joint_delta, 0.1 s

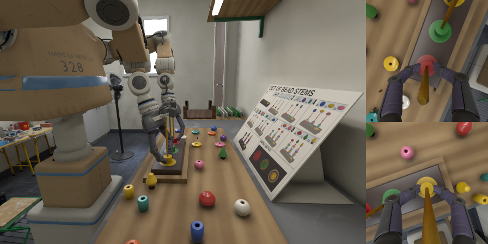R joints 100 -7 -119 101 -72 -14 -50, 381 -93 63, 33 -13 -93, -37 -93 0, 21, tips 0 -19 145, 0 18 146. L joints 104 14 -130 108 -33 -6 -158, 382 78 63, 14 -32 -94, -92 -39 0, 21, tips 0 19 146, 0 -19 146. Torso joints 512. Base. Camera 465 -577 300, -6 97 -25, 100 6 -2

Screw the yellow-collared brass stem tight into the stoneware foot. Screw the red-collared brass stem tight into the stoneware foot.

R497449501417462573627485t500515494i500477490 L551460396460622612362485t500485494i500522491 T499 B500500500
